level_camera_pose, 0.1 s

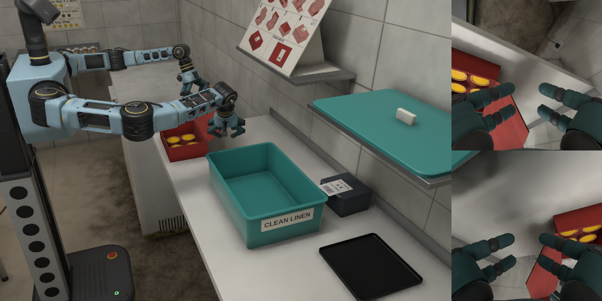R -5 631 1264, 3 89 46, -100 1 4, 30, tips 19 -23 109, 19 24 110, -19 23 110, -19 -23 110. L -132 622 1607, 31 92 -22, 67 -5 74, 30, tips 18 23 109, 19 -23 109, -19 -24 110, -19 23 110. Base. Camera 1602, -1 48 87, 100 1 0
R499658566503589546400501504030t500500500i500500500m500500500r500500500 L467656652531592478567495574030t500500500i500500500m500500500r500500500 B500500500

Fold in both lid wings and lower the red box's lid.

R496657571505588547400502505022t500505500i500494500m500495500r500506500 L469656646532592478567494574022t500495500i500505500m500506500r500494500
